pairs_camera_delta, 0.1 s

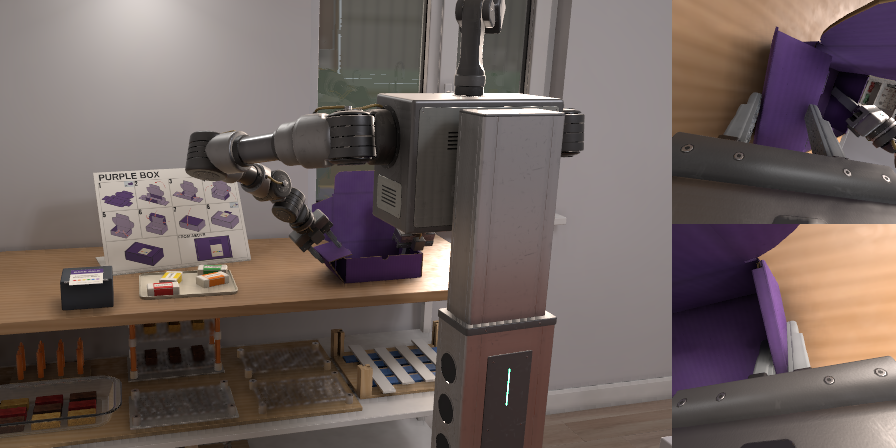R 209 111 2184, -15 79 59, 95 -6 32, 9. L -21 76 2070, 50 61 61, 73 -68 8, 52. Base. Camera 647, 3 -97 -24

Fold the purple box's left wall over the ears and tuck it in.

R: position x=+0 y=+6 z=+4 rotation rx=+2.5 ry=+0.3 rz=+1.0 grip=-9 | L: position x=+28 y=-8 z=+6 rotation rx=+0.3 ry=-5.5 rz=+9.7 grip=-1 | base forward=+0 left=+0 turn_left=+0.0
